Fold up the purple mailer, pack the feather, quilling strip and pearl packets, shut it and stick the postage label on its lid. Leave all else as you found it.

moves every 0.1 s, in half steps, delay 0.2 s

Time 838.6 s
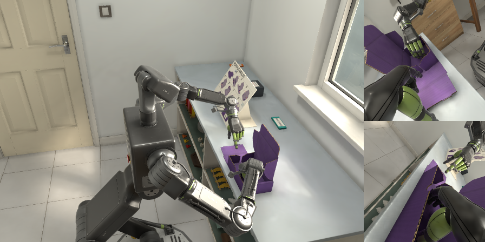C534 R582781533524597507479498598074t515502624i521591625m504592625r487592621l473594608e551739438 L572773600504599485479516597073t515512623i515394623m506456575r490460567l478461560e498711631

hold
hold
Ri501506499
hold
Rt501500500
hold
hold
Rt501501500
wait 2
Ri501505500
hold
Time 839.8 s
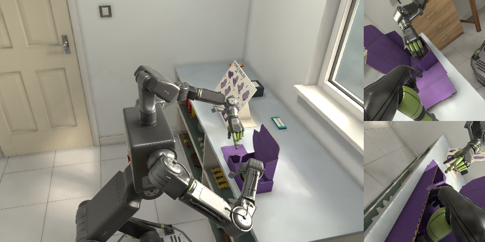C534 R582781532524597507479498598076t514501624i521592625m504592625r487592621l473594608e551739438 L572773600504599485479516597073t515512623i515394623m506456575r490460567l479461560e498711631

Rt502501500
hold
hold
hold
Rt502502501
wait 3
Ri501504499
Rt501504500i500499500m500499500
Rt501509501i500496501m500498500
Rt501510501i500495501m500497500
Rt501507501i500497501m500499500 Lt500498501i500502501
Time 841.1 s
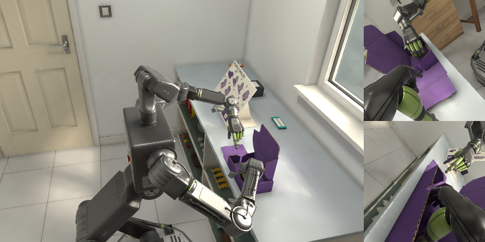C534 R582781532524597507479498598075t514502624i521592625m504591625r487592621l473594608e551739438 L572773600504599485479516597073t515512623i515394623m506456575r490460567l479461560e498711631

Rt501505500i500498500 L501500497
Rt501503500 L501504497t500495501i500504501
Rm500501500 L499506498
Rt501502500i501499500 L500504500t500495501i500504501e506496499
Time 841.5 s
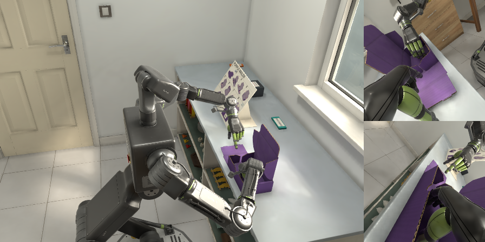C534 R582781533524597507479498598071t514504625i520591625m504590625r487592621l473594608e551739438 L572773600504599485479516597070t515511623i515396624m506456575r490460567l479461560e498711631

L500504500t500495502i500506502m500501499r500499499l500500499
Rt501501500i501500500m500501500 L501504497500500500500t500488503i500514503m500501497r500500497l500500498
L499506498t500498500i500503500m500500499r500500499l501500500
L499504498m500500501r500500501l500500501
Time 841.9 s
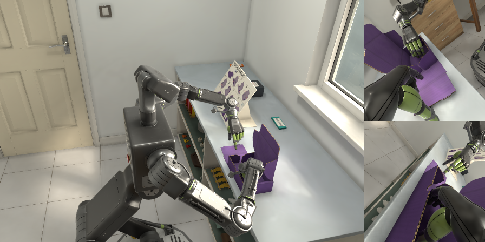C534 R582781533524597507479498598072t514503624i520591625m504590625r487592621l473594608e551739438 L572774600504599485479516597060t515504625i515403626m506456574r490460566l479461559e498711631

Rt501500500 L499504498i500497498l500500501
L499504498t500500499i500501499
L501504497501500502500t500497500i500503500
L501504497i500505498
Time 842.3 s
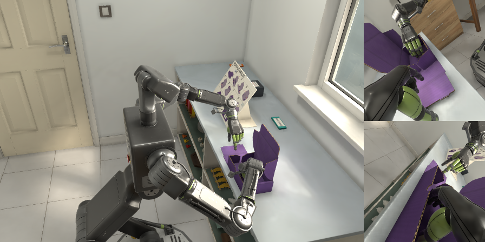C534 R582781533524597507479498598073t514503624i520590625m504591625r487592621l473594608e551739438 L572776599504599485479516597057t515503625i515406626m506457574r490460566l479461560e498712631

L499506498t500497500
L499506498t500495498i500505494
Ri501501501 L499504498
L499504498t500497498i500504493
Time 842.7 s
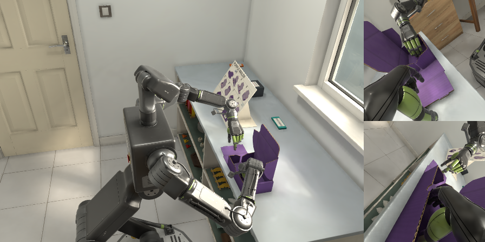C534 R582781533524597507479498598073t514503624i520590625m504591625r487592621l473594608e551739438 L572777599503599485479515597050t515499625i515412624m506457574r490460566l479461560e499712630

L499506498t500496493i500502495
L499506498t500496493i500504493
L500510500t500496493
L500516500t500495492i501504494
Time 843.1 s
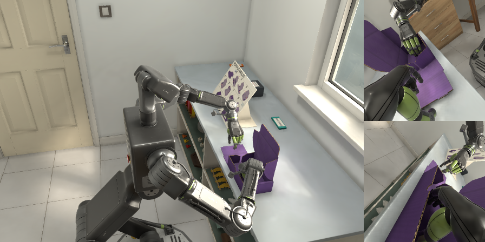C534 R582781533524597507479498598073t514503624i520590625m504591625r487592621l473594608e551739438 L572779599503599485479515597041t515493620i515417615m506457574r490460566l479461560e499713630

L500520500t500495492
L500520500t500496493i500502497
L499522498t500497501i500503499m500500499r500500499l500500499
L500522496t501493500i501508498m500500497r500500497l501500498
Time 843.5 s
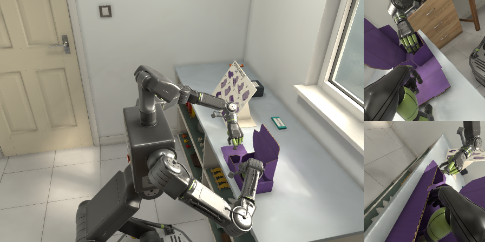C534 R582781533524597507479498598073t514503624i520590626m504591625r487592621l473594608e551739438 L572783599503599485479515597032t515486609i516422608m506457574r490460566l479461560e499715629

L500514496t501499499i500499500m500499500r499500500l501500500
Lt500500498m500500501r500500501l500500501
hold
Li500499500
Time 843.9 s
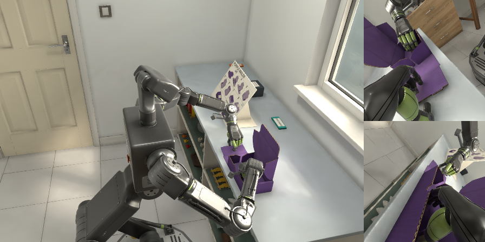C534 R582781533524597507479498598073t514503624i520590626m504591625r487592621l473594608e551739438 L572785599503599486479515597028t515483607i516425607m506456573r490460565l479461559e500717629

Lt501501500
L501506488
L502504478
L503504476
L502502478
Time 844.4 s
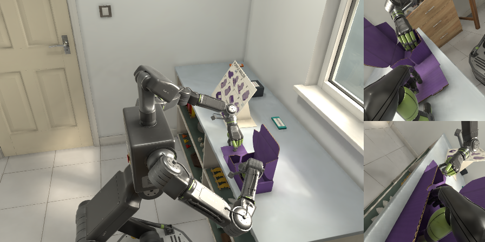C534 R582781533524597507479498598073t514503624i520590626m504591625r487592621l473594608e551739438 L572785599503599486479514597030t516484607i516422608m506457574r490460566l479461560e500717629

L501502481
hold
Lt500499499
hold
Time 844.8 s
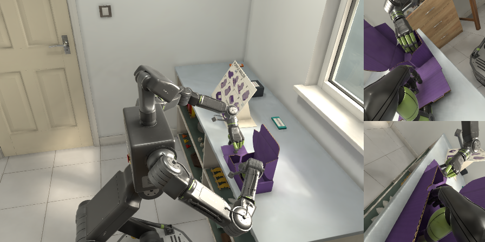C534 R582781533524597507479498598073t514503624i520590626m504591625r487592621l473594608e551739438 L573785595503599486479515597030t516485607i516422608m506457574r490460566l479461560e501717628

L499500498496500500500e502496499
L500490496493500499500
L502480492487500498500
L502470492481496494500t500501500
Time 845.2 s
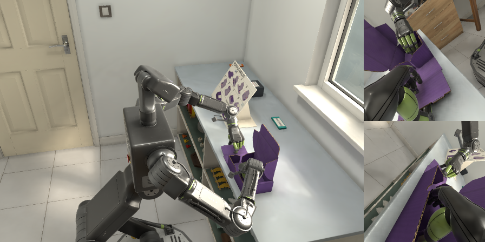C534 R582781533524597507479498598073t514503624i520590626m504591625r487592621l473594608e551739438 L573785594503599484479516596029t516483607i516422608m506457574r490460566l479461560e501717628

L502466495477492494500
L503462494479494495500
L502466492485498497500e490510503
L502480495e494510501
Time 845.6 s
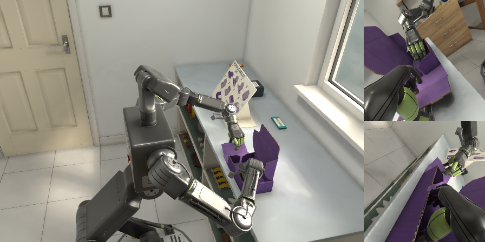C534 R582781533524597507479498598073t514503624i521590626m504591625r487592621l473594608e551739438 L574778592507595470477531592030t516484607i516422608m506457574r490460566l479461560e498717629

hold
hold
hold
L501480490492500498500
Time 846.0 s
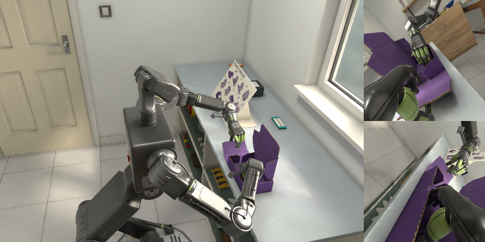C534 R582781533524597507479498598073t514503624i521590626m504591625r487592621l473594608e551739438 L574775591508593465477536591030t516484607i516422608m506457574r490460566l479461560e497719630

L504464482484500495500e493516499
L505462479482500496500e495522496
L504464478482500496500e495520496
L505462475482500496500e496514497
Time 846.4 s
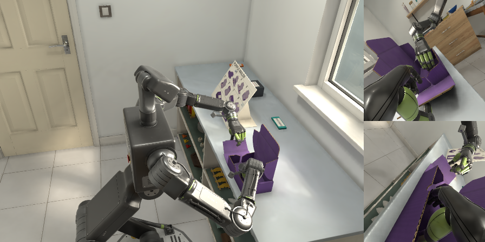C534 R582781533524597507479498598073t514503624i521590626m504591625r487592621l473594608e551739438 L575770589511590458478543587030t516484607i516422608m506457574r490460566l479461560e496720630

L505466475485500497500t499500500e498514496
L504480482490500499500
hold
hold
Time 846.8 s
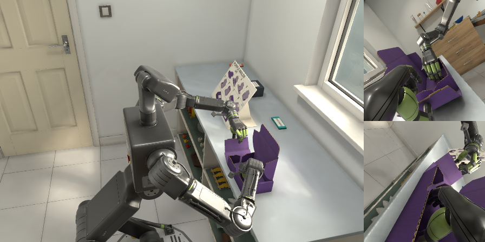C534 R582781533524597507479498598073t514503624i521590626m504591625r487592621l473594608e551739438 L576763583513584448479554582030t516484607i516422608m506457574r490460566l479461560e495724629

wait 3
L501500497
hold
hold
L504488482494500497500e499514494
L505476468486500496500t500499500e499526489
L507474462482500496500e501530486
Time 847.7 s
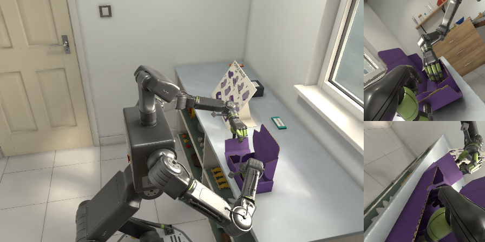C534 R582781533524597507479498598073t514503624i521590626m504591625r487592621l473594608e551739438 L576762583513584447479555581030t516484607i516422608m506457574r490460566l479461560e495724629

L509478466482500496500t501499499e503528485
L504486478489500497500e501518490
hold
hold
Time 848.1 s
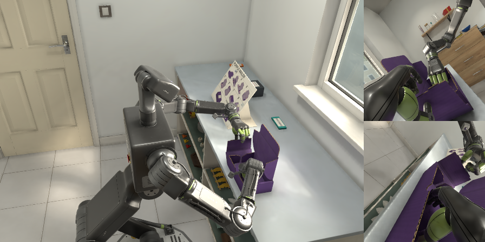C534 R582781533524597507479498598073t514503624i521590626m504591625r487592621l473594608e551739438 L578757575516576437481565574029t516483607i516422608m506457574r490460566l479461560e496730626

L500498504500498500500
L496498531503490501500
L490498562505482502500
L486498576508478502500t500501500
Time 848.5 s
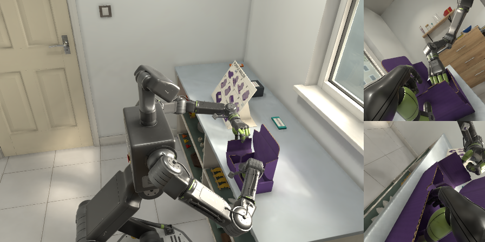C534 R582781533524597507479498598073t514503624i521590626m504591625r487592621l473594608e551739438 L578757576517576437480565573029t516483607i516422608m506457574r490460566l479461560e495731626

L488500575509476504500t499501500
L488504575509478504500e460478526
L488508575509480504500
L489514572510478506500
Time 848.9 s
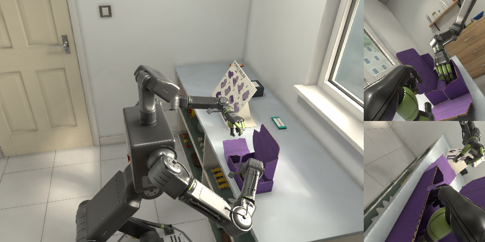C534 R582781533524597507479498598073t514503624i521590626m504591625r487592621l473594608e551739438 L575757592525580445466560572029t516484607i516422608m506457574r490460566l479461560e486728631

L491522564511478508500
L494514540507486505500
hold
hold
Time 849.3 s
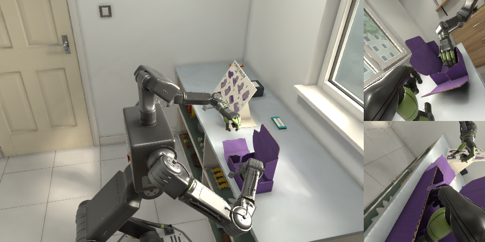C534 R582781533524597507479498598073t514503624i520590626m504591625r487592621l473594608e551739438 L573761608529584455453553570030t516484607i516422608m506457574r490460566l479461560e479725635

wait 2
L502498499t501502504i500497505m500500504r500500501
Lt504509512i500488514m499499520r500502512l501501504
Lt500518516i502479516m498471544r498488540l501500525
Lt497523511i504478509m498445544r496458553l497476545
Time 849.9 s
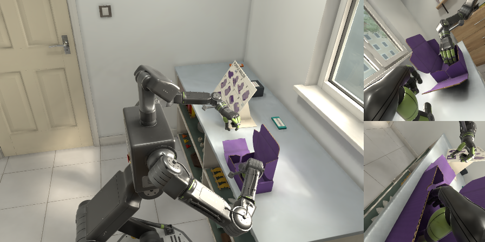C534 R582781533524597507479498598073t514503624i520590626m504591625r487592621l473594608e551739438 L573761608529585456452553570031t516484608i516421609m506457575r490460566l479461560e478725636

Lt499517504i505487502m499448526r496433538l492442538
Lt499510500r500452514l492439515
Lm500485500r501474499l496464497
Lr501491498l500487495
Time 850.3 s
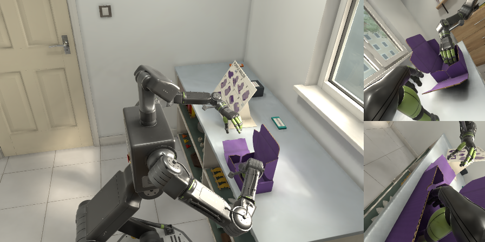C534 R582781533524597507479498598073t514503624i520590626m504591625r487592621l473594608e551739438 L573761608529585456452553570091t515508624i520395624m504409626r487421623l475436607e478725636

hold
L503494496500498500500t500498501i500502501m500501500r500501500l501499500
L508468482500490504500r500502500
L516442466499484507500t500496501i500504501m500504499r500504500l500501501
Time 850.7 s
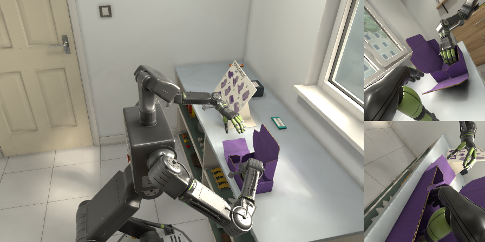C534 R582781533524597507479498598073t514503624i520590626m504591625r487592621l473594608e551739438 L573761608529585456452553570096t515512623i521395624m504395626r488394622l472398603e478725636

L518428458500480509500t500496501i500501500m500500499e490462515
L518426458499478510500t500486503i500505501m500502500r500505500l500503501e494456514
L519426460498478508500t500496500i500499499m500504500
L519428460498478508500t500499499m500505500r500505500l500503501
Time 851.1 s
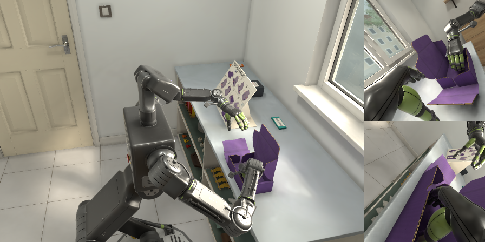C534 R582781533524597507479498598073t514503624i520590626m504591625r487592621l473594608e551739438 L576751603530586459442551564094t515508624i521402626m504398625r488398622l472399604e476720638

L519426460499478510500m500505500
L519426460499480510500t500501499i500501498m500505500r500505500l499500500
L520428457498480508500t500499499i500502498m500505500l499499500
L520430457498478508500t500496500i500505498m500505500r500505500l499501501
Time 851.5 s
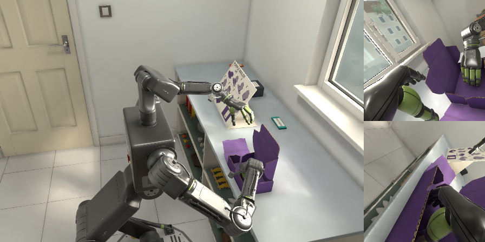C534 R582781533524597507479498598073t514503624i520590626m504591625r487592621l473594608e551739438 L580735594530588463429547553084t515502625i521405627m504402625r488403622l473406607e477711640

L519432460499478510500t500496500i500501499m500504500
L519438460499478510500t500495500i500504500m500505500r500505500l500503501
L519450460499478510500t500496500m500504500
L518460458499478510500t500496500i500505500m500505500r500505500l500504501e534460486
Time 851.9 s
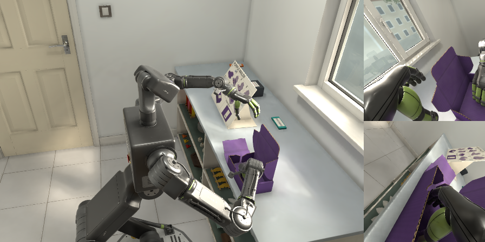C534 R582781533524597507479498598073t514503624i520590626m504591625r487592621l473594608e551739438 L584719586530589467419543540076t515500625i521409625m504409625r488409622l472408608e483703639

L519474460497478511500t500496500i500504500
L519484460499478510500t500496500i501505500m500505500r500505500l500505500
L519494460499478510500t500496500i501504500
L519498460498478508500t500496500i500505500m500505500r500505500l500504500
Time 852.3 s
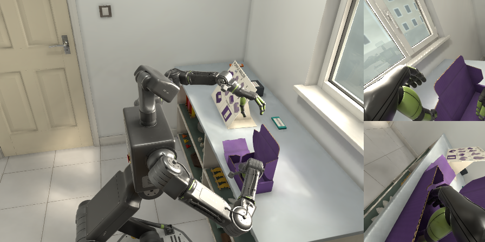C534 R582781533524597507479498598073t514503624i520590626m504591625r487592621l473594608e551739438 L589710577529591470410537525066t515495625i520414625m504414625r488414622l472412609e491695636

L519500460498478508500t500496500i500504500m500504500l500503500
L519500460498478508500t500496500i500505500m500505500r500505500l500505500
L520500462499478510500t500496500
L520500462500478509500t500496500i500505500m500505500r500505500l500505500
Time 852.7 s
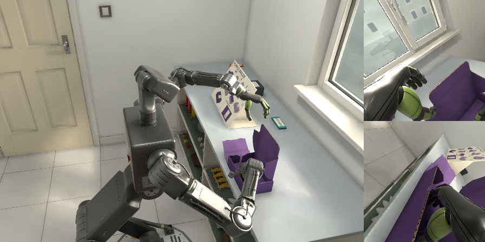C534 R582781533524597507479498598073t514503624i520590626m504591625r487592621l473594608e551739438 L593710568527592473405530509055t515490625i521420625m504420625r488420622l472417609e499691631

L519500460500480509500t500495500
L519500460499480510500t500495500i500505500m500505500r500505500l500505500e542478459
L519498460499478510500t500495500
L517500464499480507500t500495500
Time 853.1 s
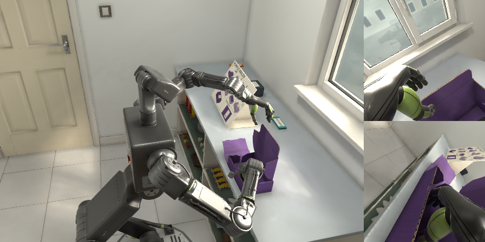C534 R582781533524597507479498598073t514503624i520591626m504591625r487592621l473594608e551739438 L597710560525594477403524493045t515485625i521425625m504425625r488425622l472423609e509688623

L509500479500488504500i500503500
L503500494t500490498i500506499m500503499
Lt500499500i500501500m499500500
L498498501t500501500i500498500m500500501
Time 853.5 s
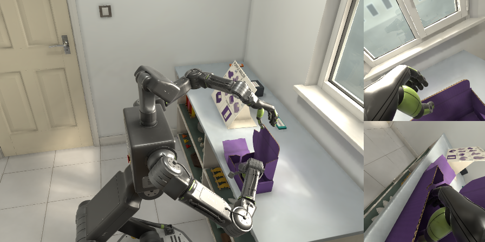C534 R582781533524597507479498598073t514504624i521591626m504591625r487592621l473594608e551739438 L601710553522595479404518479035t515479625i521429625m504429625r488428622l472426609e517684615

Lm500499501
hold
L499498503
hold
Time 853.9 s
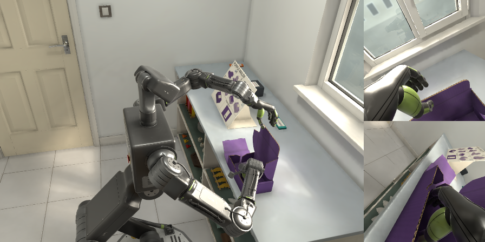C534 R582781533524597507479498598073t514503624i521591626m504591625r487592621l473594608e551739438 L601710553522595479404518479033t515477624i521430625m504429626r488429622l472426609e517684615

hold
L498498501
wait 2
L499514498500500491500t500497500i500501500m500502499r500503500l500503500
L497528495502500483500t501489498i500505499m500504499r500506500l500506500
L499534494502500483500t500496500i500505500m500505500
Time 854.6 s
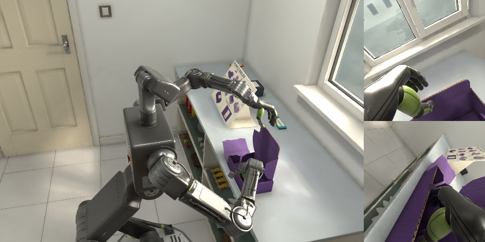C534 R582781533524597507479498598073t514503624i521591626m504591625r487592621l473594608e551739438 L601710553522595479404518479034t515478624i521429625m504429626r488429622l472426609e517684615

L502532492501500486500t499498500m500504500r500505500l501505500
L506532494501498490500t499500501i500503500m500504500
L506530494502500495500t500498501i500503500m500503500l500502500
L504518495501500497500t501500500i500501500m500501500
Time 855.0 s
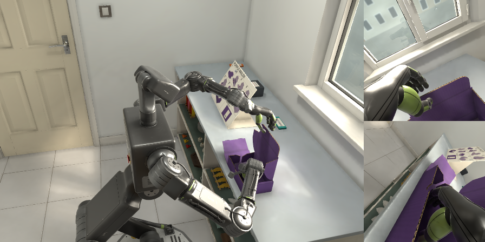C534 R582781533524597507479498598073t514503624i521591626m504591625r487592621l473594608e551739438 L601717552533592480407529480023t515472624i521434625m504434625r488435622l472433609e516689617

Lt501491497i500505499m500503499
Lt500499500i500499500m501500500
Lt500493499i500503500m500501500r500505500l500505500
Lt499501502i500502501m500503501
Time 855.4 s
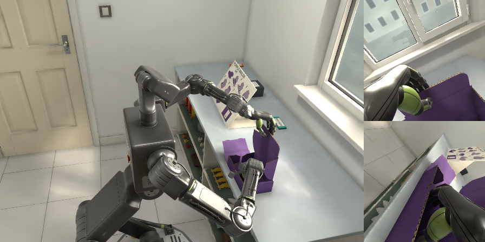C534 R582781533524597507479498598073t514503624i521591626m504591625r487592621l473594608e551739438 L602721551536591481408532479017t516469624i521437625m504437625r488436622l472435609e517692617

Lt499498501r500505500l500505500
Lt499498501i500504500m500505500r500505500l500505500
Lt500495500i500506500m500506500r500505500l500505500
Lt500495500m500505500r500505500l501505500
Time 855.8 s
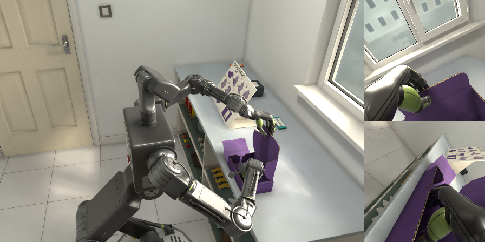C534 R582781533524597507479498598073t514503624i521591626m504591625r487592621l473594608e551739438 L602721551536591481408532479011t515466624i521440626m504440626r488441622l472440609e517692617

Lt500495500i500506500m500505500r500505500l501504500
Lt500496499i500503499m500501499r500505500l501505500
Lt502483493i499509496m500504498r500503499l500501499
Lt504470485i499514493m500507496r500505498l501502499
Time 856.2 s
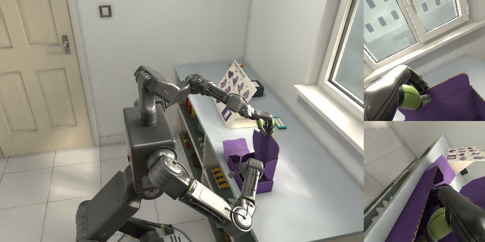C534 R582781533524597507479498598073t514503624i520591626m504591625r487592621l473594608e551739438 L602721551536591481408532479002t515462625i521445626m504446626r488447622l472445610e517692617

L498500501501500497500t505465481i498516492m501508496r501506497l501502499
L493500499505500484500t504467483e493504508
L486502499506498469500i500518492m501508496
L481504499507498462500
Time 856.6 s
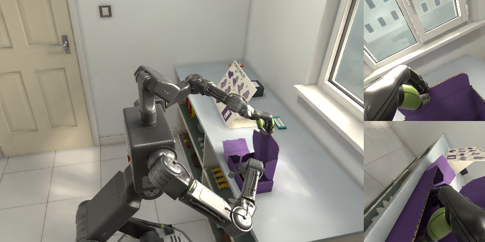C534 R582781533524597507479498598073t514503624i521591626m504591625r487592621l473594608e551739438 L602721551536591481408533480000t515460624i520447625m504447625r487448622l472446609e517692617

L481506499507498462500
L483506498507498462500
L483508498507498462500
L486514499507498462500e493542504
